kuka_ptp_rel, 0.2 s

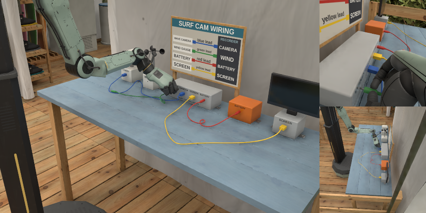R joints -22 13 77 -42 -72 112, 665 91 840, 44 13 -89, 28 -96 0, 0, tips 22 42 129, 25 66 132, 8 55 75, -13 52 67. Torso joints 747. Base. Camera -137 -1259 1491, 43 80 -42, 88 -48 0

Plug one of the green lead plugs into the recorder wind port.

GRIP(0.1)
SET_thumb({thumb_x 0.5, thumb_y 2.0, thumb_z -1.0})
SET_index({index_x 1.1, index_y -2.0, index_z -1.1})
